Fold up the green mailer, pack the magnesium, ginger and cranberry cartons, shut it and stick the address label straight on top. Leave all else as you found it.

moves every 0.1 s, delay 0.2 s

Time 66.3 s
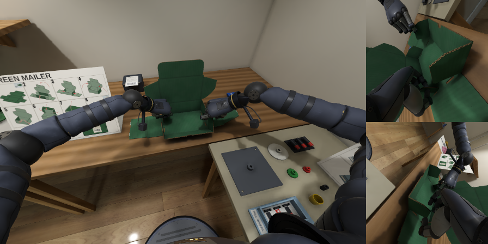C548 R531613357492590543401500483020t517522606i517572608m506543574r490541566l479539559e619564294 L473622369490590542403500476000t518464606i520450608m507454560r490457556l478458551e398571290 E489547

hold
hold
hold
R499500501
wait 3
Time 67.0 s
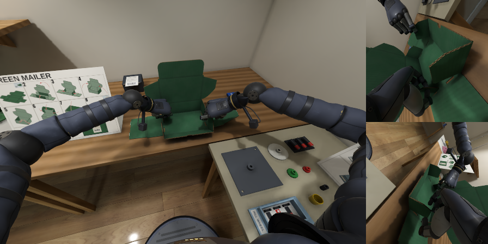C547 R530613357492590543401500483020t517522606i517572608m506543574r490541566l479539559e619565295 L473622369490590542403500476000t518464606i520450608m507454560r490457556l478458551e398572290 E489547

R499502499500503500500
R498503497500505500500
R498503498
hold
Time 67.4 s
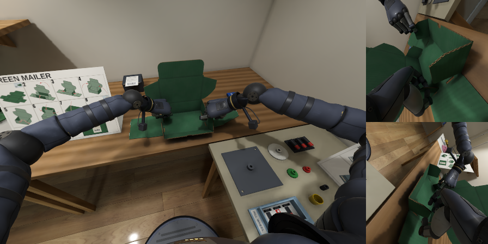C547 R530613356494590544401500486020t517522606i517572608m506543574r490541566l479539559e619564294 L473622369490590542403500476000t518464606i520450608m507454560r490457556l478458551e398572290 E489547

hold
Rt501504500i501496500
Rt501505500i501495500
Ri501495500
Ri500495500
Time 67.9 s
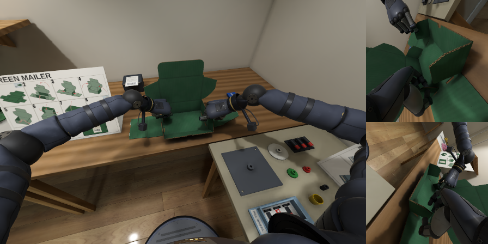C547 R530613356494590544401500487018t517524607i517570608m506543574r490541566l479539559e619564294 L473622369490590542403500476000t518464606i520450608m507454560r490457556l478458551e398572290 E489547

Rt500501500i500495500
Rt500502500i500495500
Rt500503500i501495500
Rt500504500i501495500
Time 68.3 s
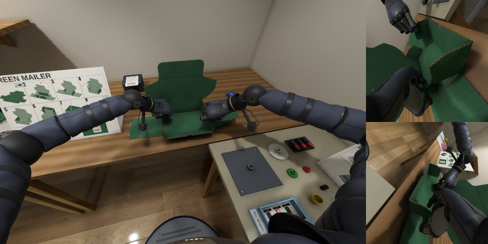C547 R530613356494590544401500487011t517527607i518563608m506543574r490541566l479539559e619564294 L473622369490590542403500476000t518464606i520450608m507454560r490457556l478458551e398572290 E489547

Rt500504500i501495500
Rt500504500i500495500
Rt500503500i500495500
Rt500503500i500495500
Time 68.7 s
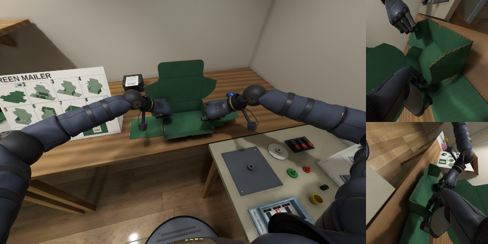C547 R530613356494590544401500487003t517532607i519557608m506543574r490541566l479539559e619564294 L473622369490590542403500476000t518464606i520450608m507454560r490457556l478458551e398572290 E489547

Rt500503500i501496500
Rt500504499
R500501502t500499499i500499499
R499502506498500500500t501508495i501492494m500500498r500500499l500500499
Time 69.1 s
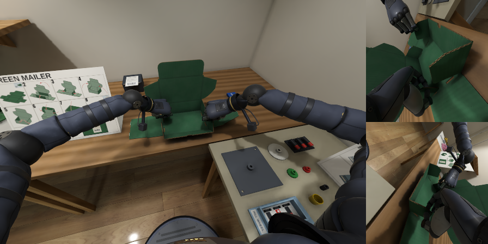C547 R530613356494590544401500487000t517535607i519552608m506543574r490541566l479539559e619564294 L473622369490590542403500476000t518464606i520450608m507454560r490457556l478458551e398572290 E489547

R498504510496500499500t502516490i503484488m500500497r500500497l501500497
R497506513495500499500t503522485i503480484m500500497
R498510514494500499500m500500497r500500497l501501497
R499513514494500499500t504523485i504480484m500500497r500500497
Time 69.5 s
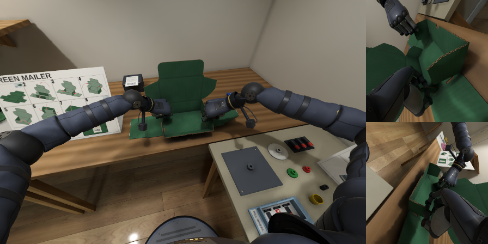C547 R529614358495591541401500487000t517537606i521551607m506543572r490541564l479539557e618565296 L473622369490590542403500476000t518464606i520450608m507454560r490457556l478458551e398572290 E489547

R499515513494500499500m500500497l500500498 L500510501500500500500
R499517511494500499500m500500497r500500497l500500498e489504511 L499511501506499502500
R499518509494500499500e490502510 L499511500512498504500
R499518507495500498500m500500497r500501497l500501498 L499510500515499505500
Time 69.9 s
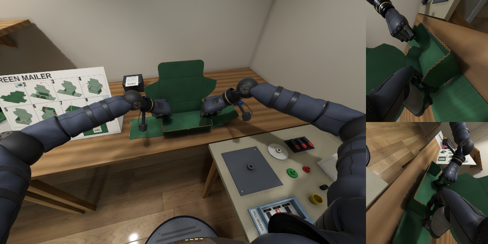C547 R528615363495594534401499488000t517537606i520551607m506544569r490541561l479540555e613567301 L473622369490590543403501476000t518464607i520450608m507454561r490457556l478458551e398572290 E489547

R500517505496500498500 L499510500516500504500
R501514502497500499500m500500497r499501498l500501498 L499509500516500504500
R501511501 L499509500516500504500
Rm500501498r499501499l500501499 L499508501515500504500
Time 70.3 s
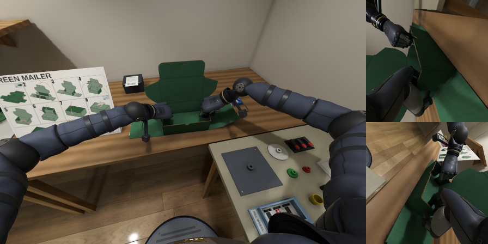C547 R528619367496596528401500488000t517537606i519551607m506544565r491541557l479541552e609567305 L473622369484575564403500475000t517464606i520450607m507455562r490457556l478458551e395575287 E489547

L498508501513499504500t504476483i505520483
L498508501511499504500
L499507501510500503500
L499506501509500503500
